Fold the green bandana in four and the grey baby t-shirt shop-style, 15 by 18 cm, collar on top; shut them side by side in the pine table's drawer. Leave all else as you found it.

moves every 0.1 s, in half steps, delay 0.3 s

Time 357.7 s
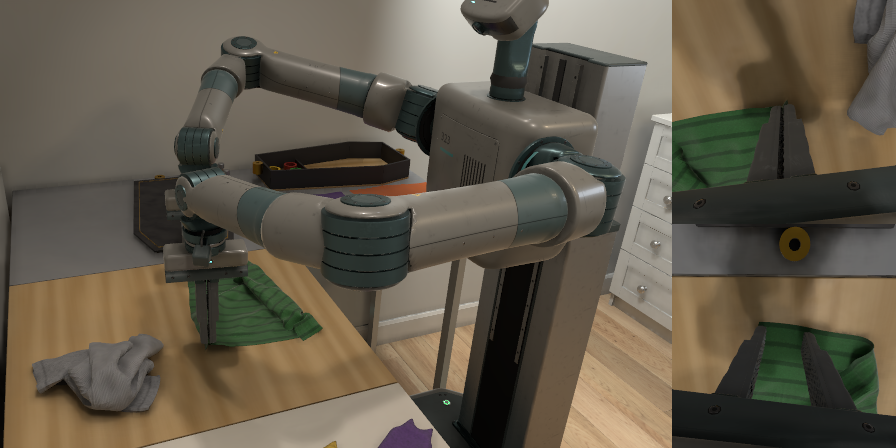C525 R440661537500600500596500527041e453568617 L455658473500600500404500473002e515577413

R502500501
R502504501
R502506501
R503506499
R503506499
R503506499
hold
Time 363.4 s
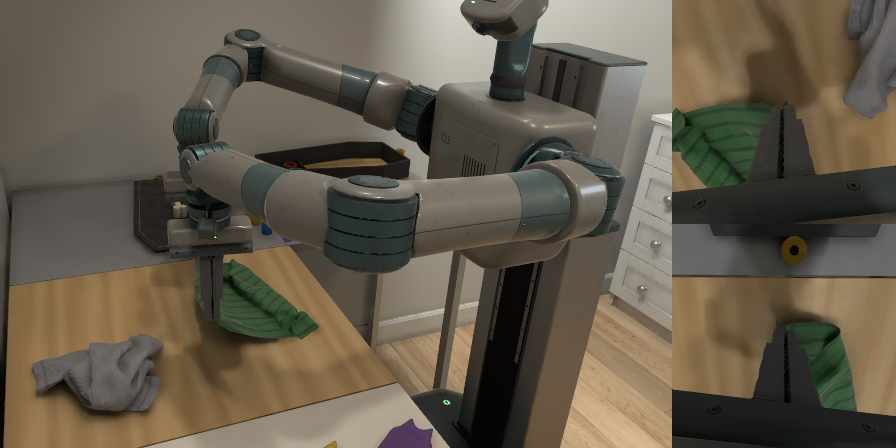C525 R439644538499600500596501528002e455560620 L458641475499600500404499471002e516568413

R492378506499490504500 L511384510499490504500
R492378506500490506500e520448503 L508384509498492506500
R490378503500492506500e520446498 L504384508498492506500
R487378500500492506500e519446494 L501384504498492506500
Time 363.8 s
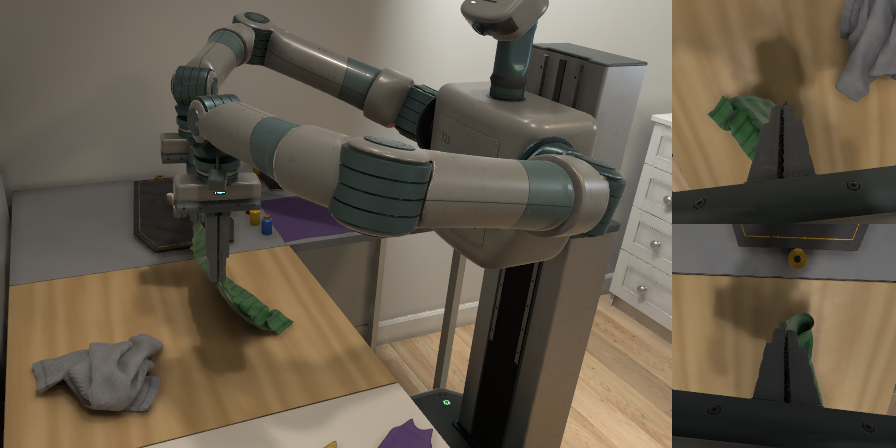C525 R438625539497600499595503532002e459552622 L459623477497600499406497467002e518556414

R484378497498492506500e516452491 L497384503498492506500
R480378495498494506500e515454486 L495386503498492506500
R479382495498494506500e515456482 L493388502498494506500
R479398493498494506500 L494402500498494506500
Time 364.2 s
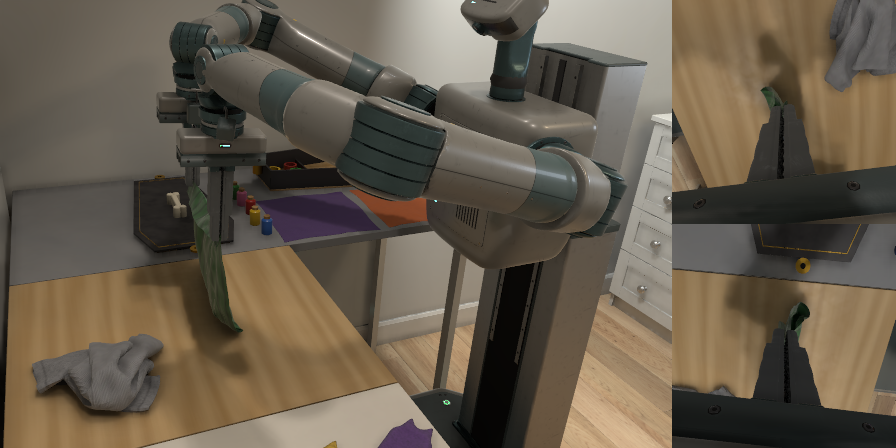C525 R435606539494600498593506537002e462543622 L459605478494600498407494463002e521546417

R485420495 L494422498
R491450497501496504500 L496450499499498504500
hold
R501490498 L501490498
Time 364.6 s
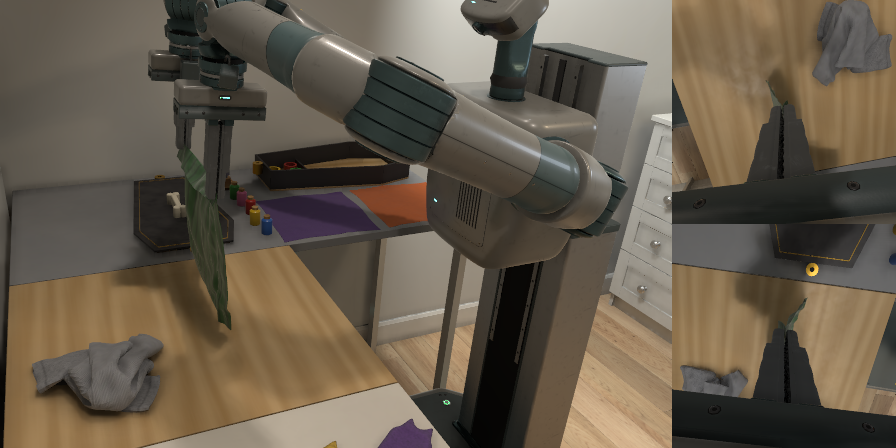C525 R432591538492600496592509539002e464537620 L458590478492600497409491460002e522537421

hold
R503496499
hold
hold
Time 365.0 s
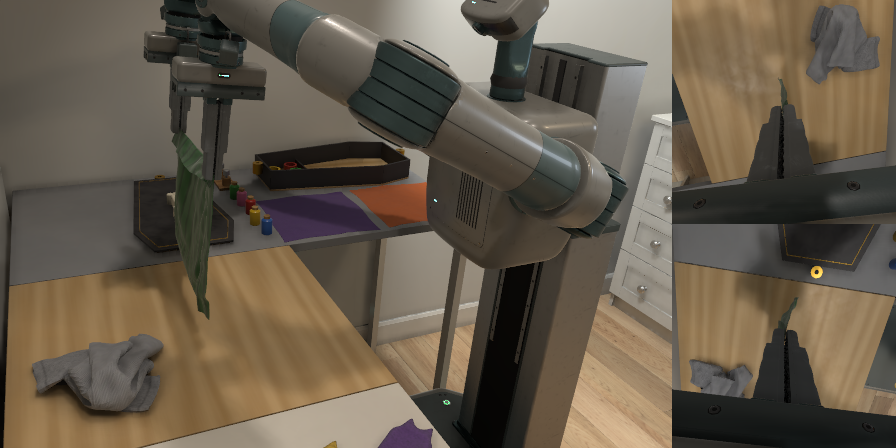C525 R431587538491599497591510540002e465536619 L457586478491599496409490460002e523536422

hold
hold
hold
hold
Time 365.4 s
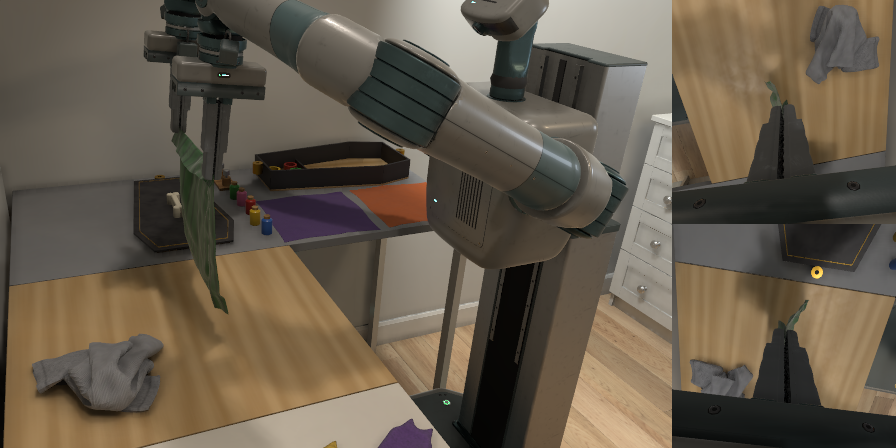C525 R431587538490599497591510540002e465536619 L457586478491599496409490460002e523536422

hold
hold
hold
hold
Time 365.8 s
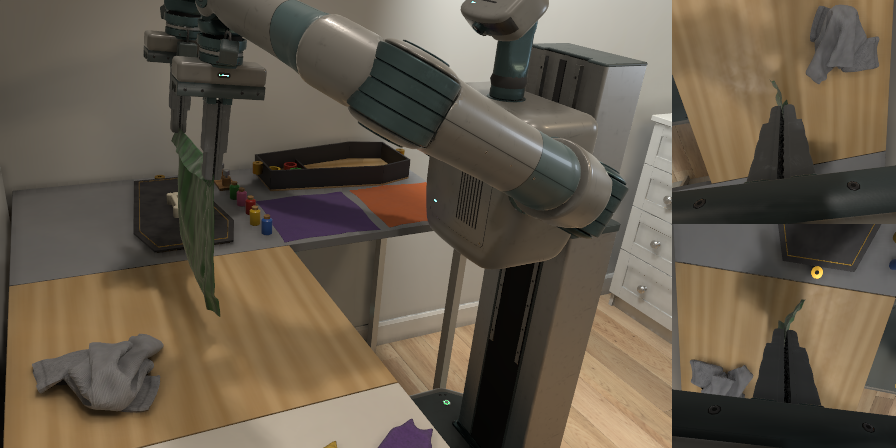C525 R431587538490599497591510540002e465536619 L457586478491599496409490460002e523536422

hold
hold
hold
hold
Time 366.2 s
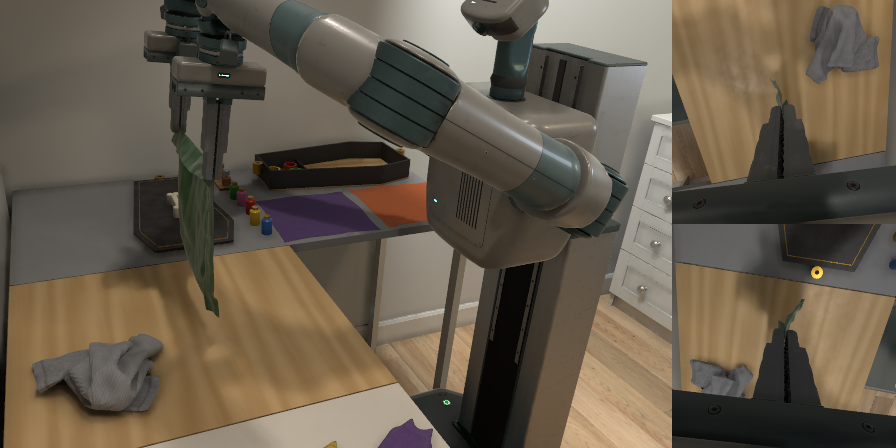C525 R431587538490599497591510540002e465536619 L457586478491599496409490460002e523536422

hold
hold
hold
hold
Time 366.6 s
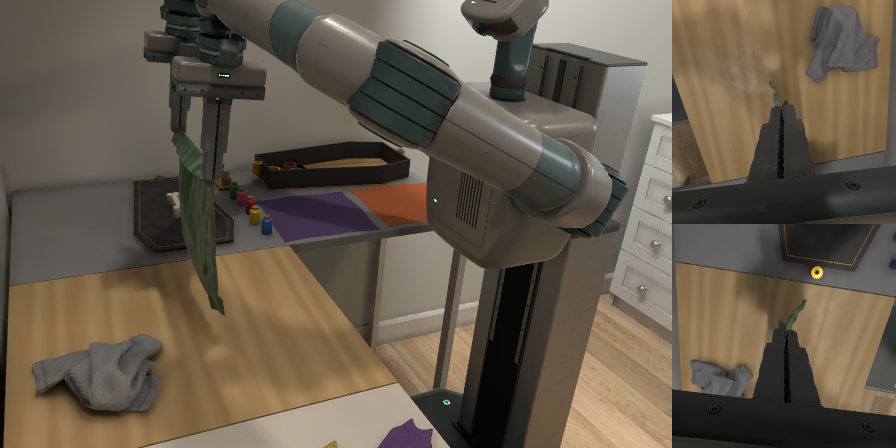C525 R431587538490599497591510540002e465536619 L457586478491599496409490460002e523536422

hold
hold
hold
hold
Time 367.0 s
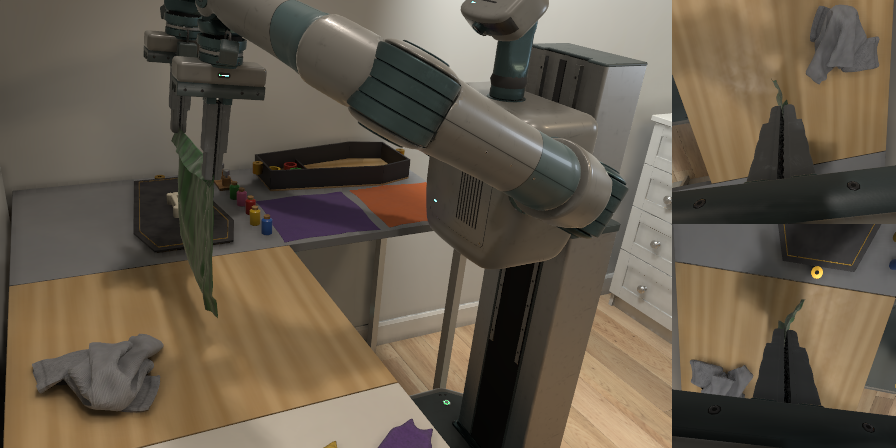C525 R431587538490599497591510540002e465536619 L457586478491599496409490460002e523536422

hold
hold
hold
R489500494 L490500492
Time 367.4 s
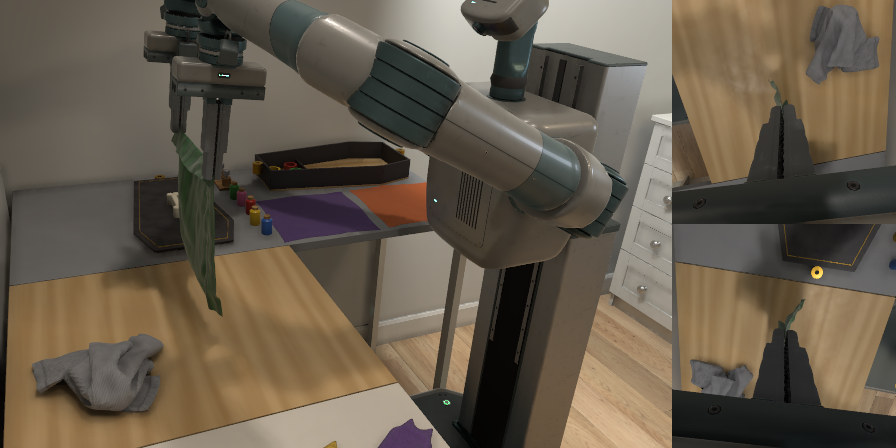C525 R431587538490599497591510540002e465536619 L457586478491599496409490460002e523536422

R473502487 L475504487
R452510480498502499500 L455514478
R439522473 L442528472
R444542479 L446546473
R460562487e480530483 L461564483
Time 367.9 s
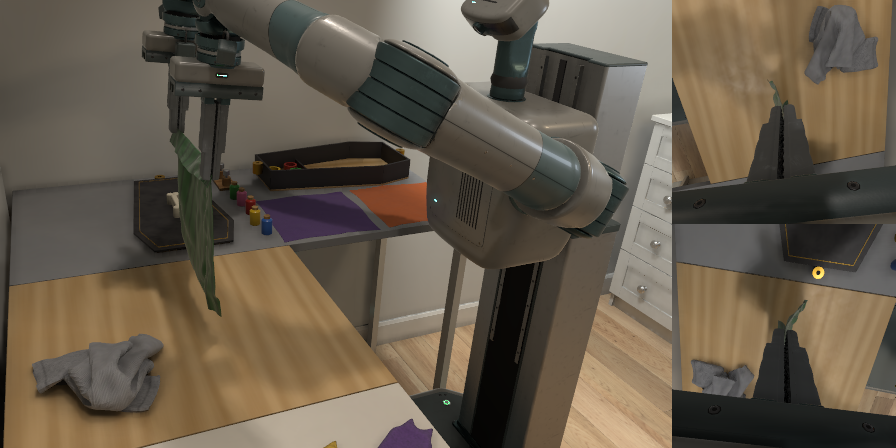C525 R427587537491599496591510540002e464536617 L454587477491600496409490460002e521537423

R482576498e484534503 L483578494
R502580507e489536515 L503582505
R530570518500500500500e496530530 L530572518500500500500
R554554529501500498500 L554556527501500498500
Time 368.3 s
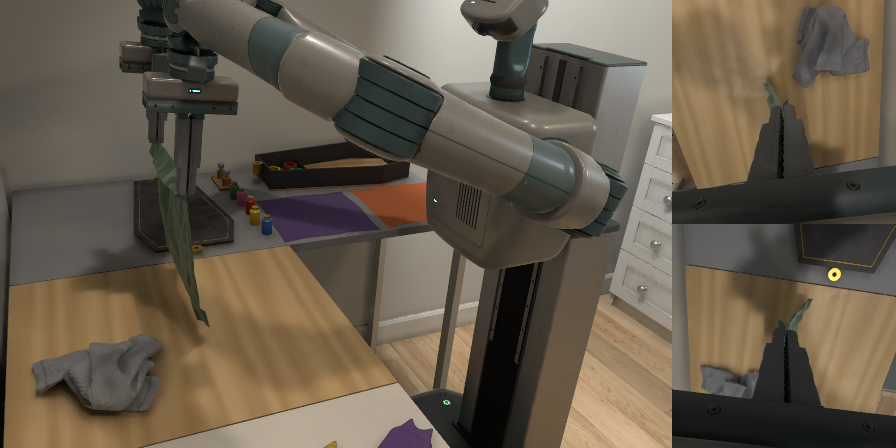C525 R420594534491600496591510539002e460540614 L447594474491600496409490460002e518543423

R575538534 L573538535e508506482
R585528537501500496500 L585530537501500496500e511504480
R586528538 L586528538e510504482
R585532537502500494500 L586532538502500494500e510504484
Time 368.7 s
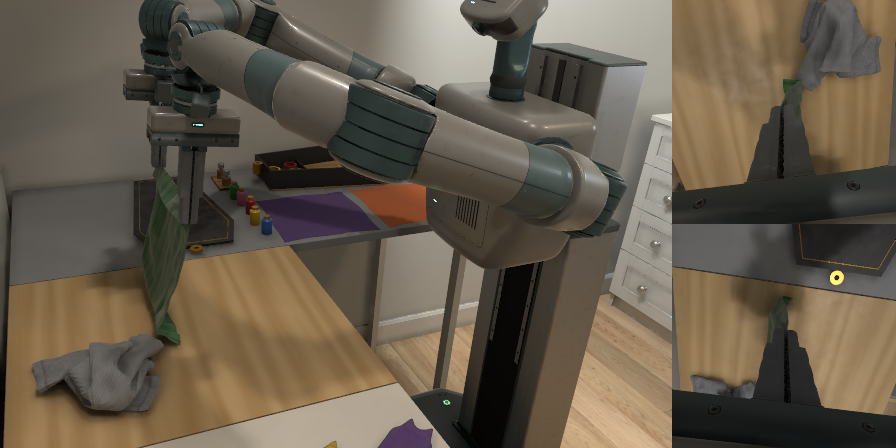C525 R424605537491600496591509539002e461544620 L451605477491600496409490460002e518547420

R582536538 L583536536504498495500
R580540538502500494500 L581540536504498495500
R581542536 L581542536502500494500
R579544535502500494500 L579544535502500494500
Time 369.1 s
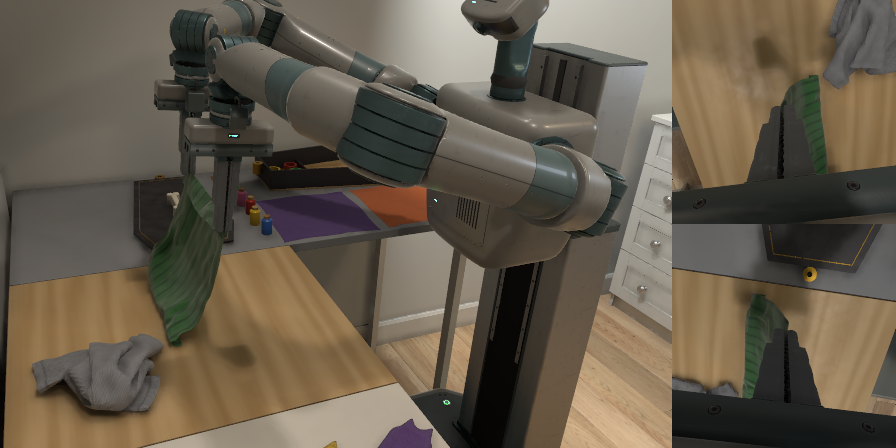C525 R438611544493600497592508539002e463546629 L465611483493600497409492460002e520547417

R578546533 L577546535
R576548532502500494500e509522530 L578550533504500495500
R576552532502500494500e509520529 L576554532
R574556531 L574558529504500495500
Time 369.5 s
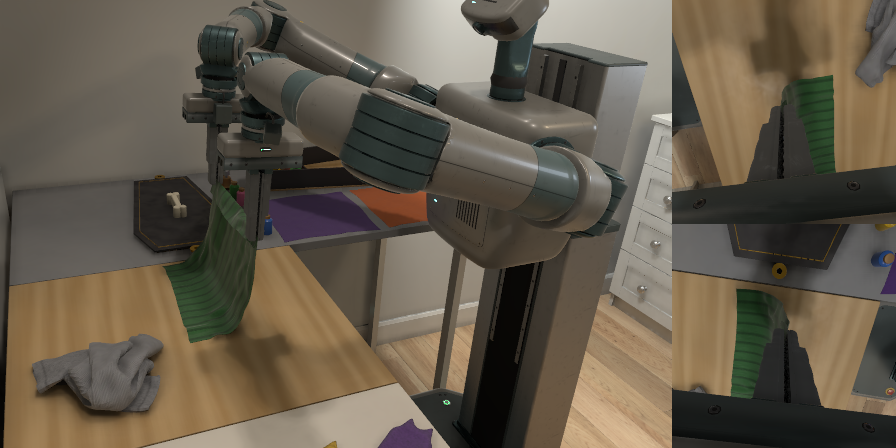C525 R449617549495600497592506540002e466550636 L476617488495600497409494459002e520548416

R571560528502500494500 L571560528
R566562529 L567562527502500494500
R556554523502498494500 L556554523
R545542517 L542544519501500496500
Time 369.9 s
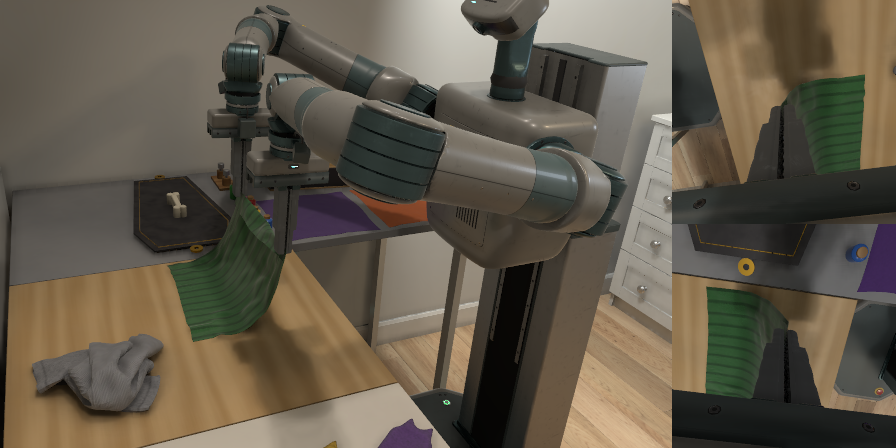C525 R462627555497600498592503539002e467554640 L489627494497600499409497459002e519552415

R528526510 L528526512
L515514505
hold
L504500499
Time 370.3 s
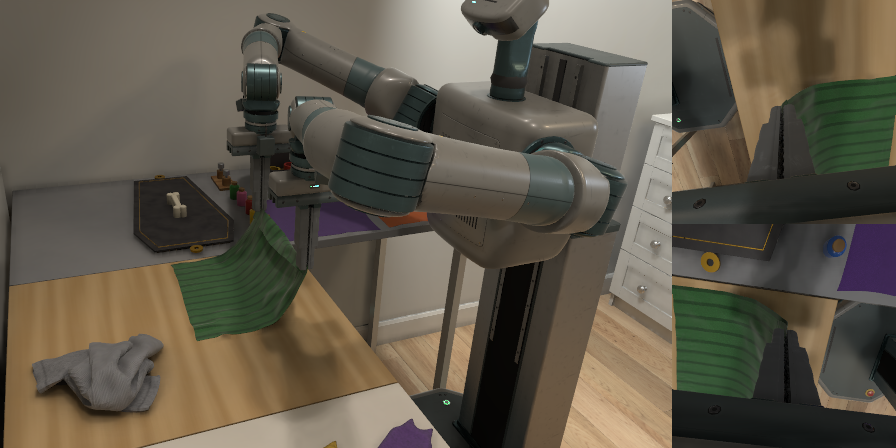C525 R469635558499600499592501540002e467558643 L496635497499600499409499459002e517556416

hold
hold
R491498495 L491498495
R478498490502500501500 L477498488
R457500483 L456498481501500498500
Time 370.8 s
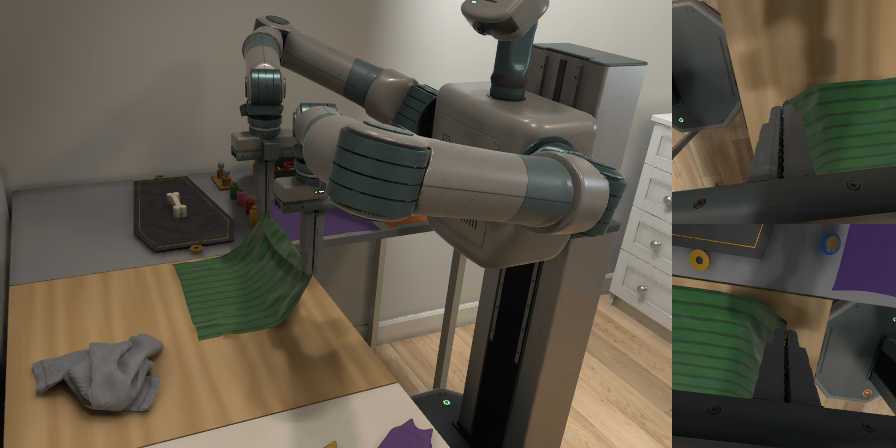C525 R470636558500600499592500540002e467558643 L497636498499600500409499459002e517557416

R442500478e484494471 L441500476e503510492
R432502475 L431502472
R431504474502502501500 L429504472
R431512474 L429512472501502503500
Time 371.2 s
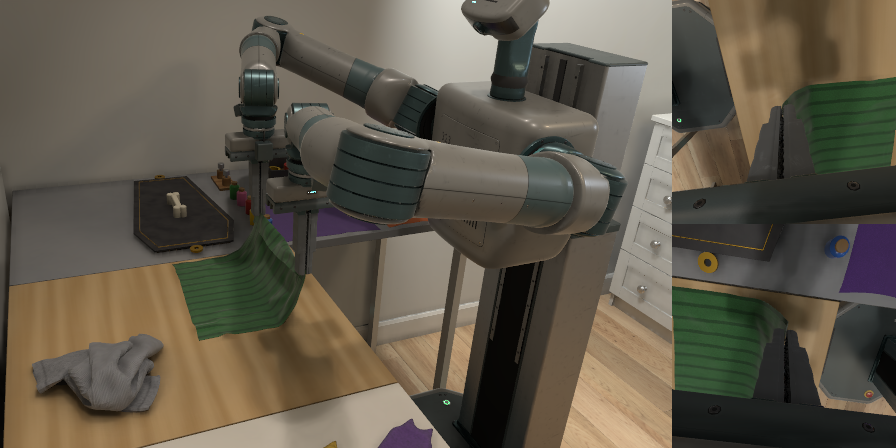C525 R463636556500600500592500540002e466558641 L490636495501600500409501459002e517558416

R432522475 L431522472
R434532476500502500500 L433532473
R439538475 L435538474499502502500
R440542478e478518465 L436542476
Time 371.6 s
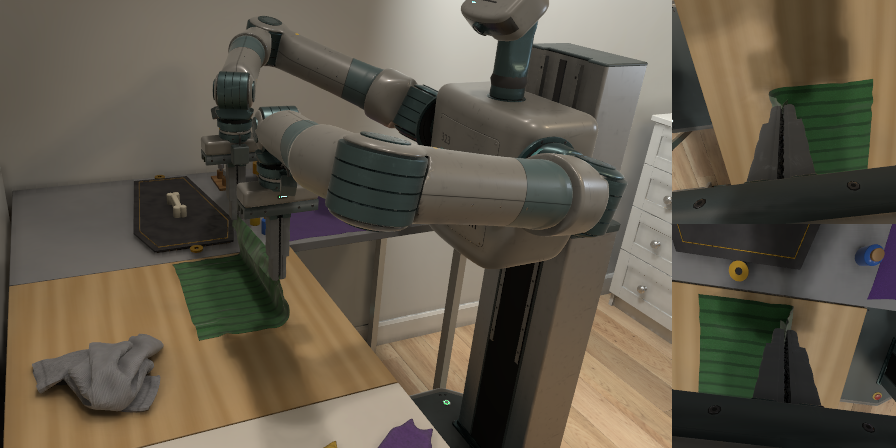C525 R452639552500600501592499539002e463559635 L478638491500600501408501460002e516561415

R442544478499502502500 L439544475
R444548479 L443548476500502500500
R448552478 L446552478
R452556480 L450556479
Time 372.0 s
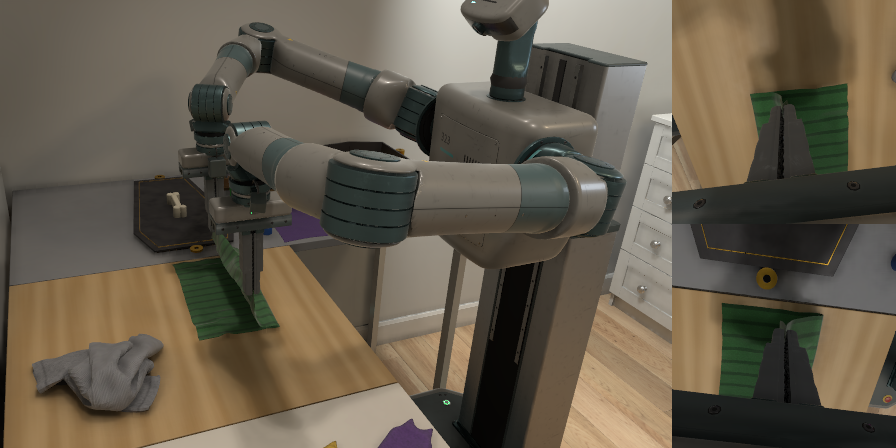C525 R442645548501600501592499539002e459562630 L468645487501600500408501461002e514566416

R456556481 L454558480
R465550484 L463552483
R475542487 L473544487
L486526491
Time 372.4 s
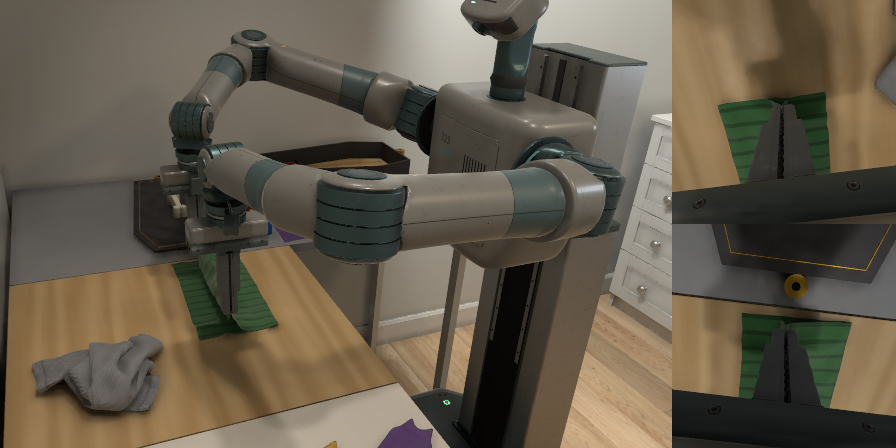C525 R434655545501600501592499538002e456566625 L460654484501600500408501462002e512573418

R495512496 L495514496
hold
hold
hold
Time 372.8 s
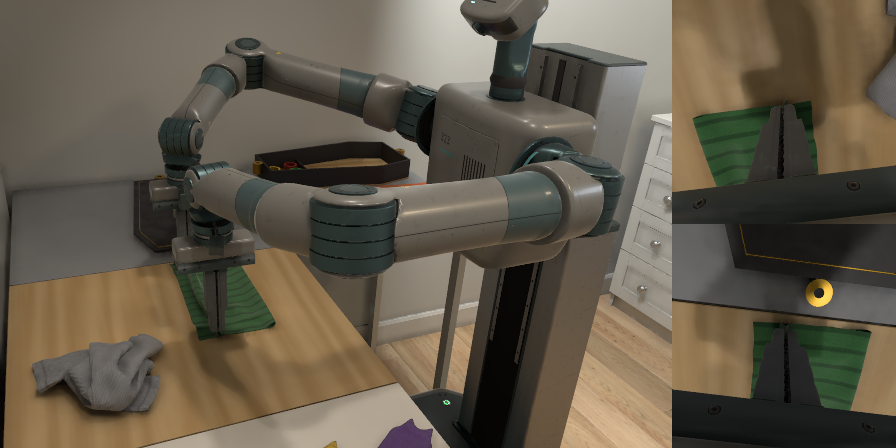C525 R431659544500600500592499538002e455569623 L457659483501600500408501462002e511577419

hold
R497506497 L501506498499500502500
R492512493 L500512500
R492512493
hold
L503502499
